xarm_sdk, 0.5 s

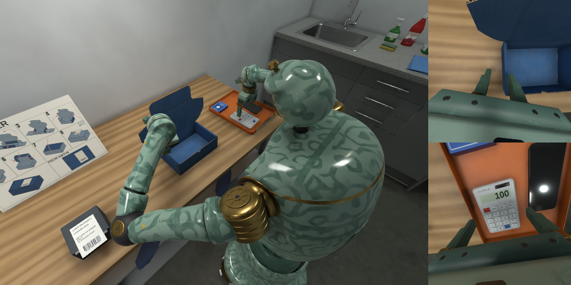R 492 -314 876, 0 0 -100, 5 -100 0, 110. L 526 203 940, 39 -9 -92, -27 -96 -2, 36. Base. Camera 30 428 1551, 46 -49 -74, -72 -69 1
right.set_servo_cartesian([492.3, -314.4, 876.0, -179.9, -0.3, 2.7])
right.set_gripper_position(848)
left.set_servo_cartesian([525.7, 203.2, 939.8, -178.6, -23.5, -16.0])
left.set_gripper_position(279)
base.move(0.0, 0.0, 0.0)

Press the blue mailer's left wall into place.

right.set_servo_cartesian([492.3, -314.3, 875.9, -179.9, -0.3, 2.7])
right.set_gripper_position(844)
left.set_servo_cartesian([554.0, 177.7, 869.1, -178.8, -26.2, -1.9])
left.set_gripper_position(257)
base.move(-0.1, 0.0, 0.0)
